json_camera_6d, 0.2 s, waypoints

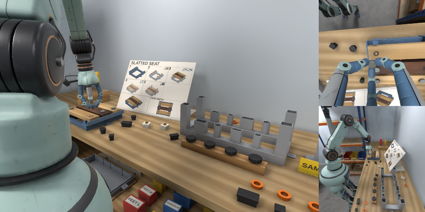R -290 -5 840, 8 95 29, -29 -26 92, 16, tips 0 -16 146, 14 8 146, -14 7 146. Base. Camera 354, -2 -95 -30
{"arm": {"position": [-0.290, -0.005, 0.840], "rotation": [-0.954, 0.157, -0.257, -0.290, -0.259, 0.921], "gripper": 0.016, "thumb": [0.000, -0.016, 0.146], "index": [0.014, 0.008, 0.146], "middle": [-0.014, 0.007, 0.146]}, "base": [0.000, 0.000, 0.000]}

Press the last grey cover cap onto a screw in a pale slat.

{"arm": {"position": [-0.299, 0.013, 0.845], "rotation": [-0.954, 0.153, -0.259, -0.292, -0.264, 0.919], "gripper": 0.001, "thumb": [0.000, -0.008, 0.142], "index": [0.003, 0.001, 0.140], "middle": [-0.003, 0.002, 0.141]}, "base": [0.000, 0.000, 0.000]}
